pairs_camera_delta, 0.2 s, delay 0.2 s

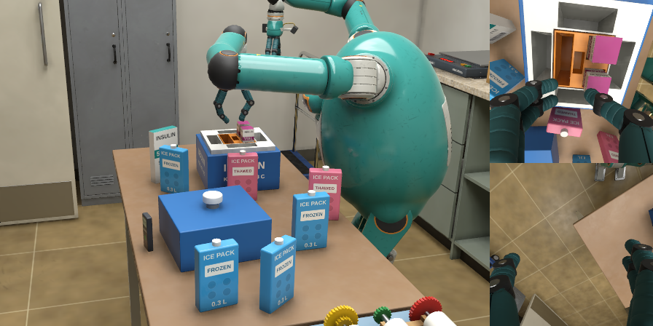R 107 -372 2199, -1 94 34, -24 33 -91, 126, tips 0 -75 146, 12 74 147, -12 74 147. L -33 -138 1806, -1 94 35, 96 -8 26, 32, tips 0 25 145, 12 -24 146, -12 -24 146. Base. Camera 1504, 1 -94 -34

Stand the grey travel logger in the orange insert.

R: position x=+0 y=+0 z=+0 rotation rx=+0.1 ry=+0.0 rz=+0.0 | L: position x=-41 y=+44 z=-80 rotation rx=-0.1 ry=-2.1 rz=-1.0 grip=-16 thumb thumb_x=+0 thumb_y=-7 thumb_z=-2 index index_x=+0 index_y=+6 index_z=-1 middle middle_x=+0 middle_y=+6 middle_z=-1
